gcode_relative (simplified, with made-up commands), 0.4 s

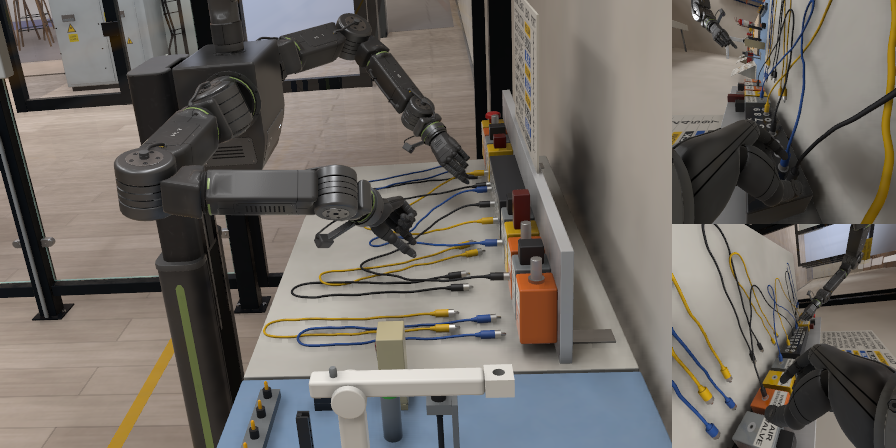R 419 -403 171, 64 2 -76, 0 100 3, 20, tips 13 17 105, 13 62 106, 5 37 62, -8 34 55, -18 32 50. L 533 190 78, 65 -1 -76, -1 100 -3, 19, tips 13 -18 104, 13 -61 105, 6 -37 62, -9 -34 54, -18 -33 48. Base. Camera 476 -1630 721, -13 92 -38, 99 10 -10

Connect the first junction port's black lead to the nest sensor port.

T1 G91 G1 X-0.3 Y-0.1 Z0.1 A0.0 B0.0 C0.0 S19.6
T2 G91 G1 X-4.4 Y91.1 Z3.8 A0.1 B-0.2 C10.9 S18.8
T2 M100 (ring) 0.0 0.1 1.0
T2 M100 (little) -0.2 -0.1 1.0
